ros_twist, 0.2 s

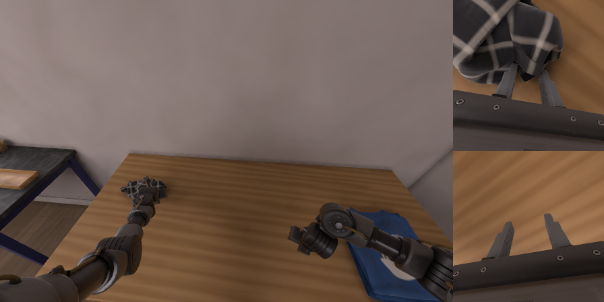R 452 -239 931, 38 -5 -93, -31 -95 -8, 51. L 651 451 819, 53 21 -82, 38 -92 2, 36. Base. Head 7 41. Camera 133 9 1648, 75 9 -66, 12 -99 0

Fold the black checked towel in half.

right_twist: {linear: {x: 0.000, y: 0.000, z: 0.000}, angular: {x: 0.00, y: 0.00, z: 0.00}}
right_gripper: {position: 0.051}
left_twist: {linear: {x: -0.003, y: 0.001, z: 0.000}, angular: {x: 0.00, y: 0.00, z: 0.00}}
left_gripper: {position: 0.036}
cmd_vel: {linear: {x: 0.000, y: 0.000}, angular: {z: 0.00}}
head: {pan: 0.00, tilt: 0.00}
